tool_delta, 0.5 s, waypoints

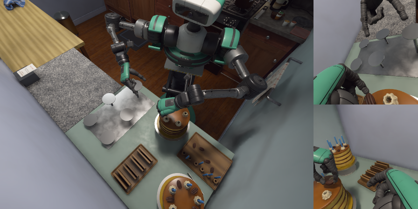R -79 610 458, 70 65 -29, -35 -3 -94, 60, tips 15 -5 124, 15 98 125, 6 44 74, -10 40 66, -22 39 60. L 49 642 331, 0 100 7, 100 0 -3, 17, tips 15 -24 125, 15 -67 126, 6 -44 68, -10 -41 60, -21 -41 54. Base. Camera 887, 1 87 50, 100 -1 0

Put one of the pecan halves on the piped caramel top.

R500500500500500500499t500500500m500500499r500500499l500500500 L499500511500500499485t501494499i501507499m500500500r500500500l500500500 B500500500
